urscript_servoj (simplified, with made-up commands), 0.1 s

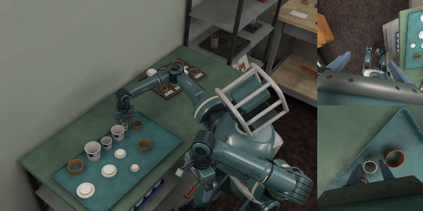R joints 54 92 -64 94 -90 80 -77, 360 -546 38, 0 0 -100, -99 17 0, 50. L joints 156 31 -121 85 -37 105 -134, 377 176 428, 0 0 -100, 0 -100 0, 110. Torso joints 370. Base. Camera 820 736 1422, -34 -66 -67, -90 44 2
right: servoj([0.9468, 1.5978, -1.1179, 1.6433, -1.5713, 1.3967, -1.3483])
right: rq_move(140)
left: servoj([2.7283, 0.5370, -2.1094, 1.4908, -0.6511, 1.8311, -2.3393])
left: rq_move(0)
set_torso([0.370])
set_base([0.000, 0.000, 0.0000])

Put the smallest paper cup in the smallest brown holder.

right: servoj([0.9463, 1.5981, -1.1173, 1.6472, -1.5718, 1.3968, -1.3359])
right: rq_move(175)
set_base([0.000, 0.000, -0.0002])
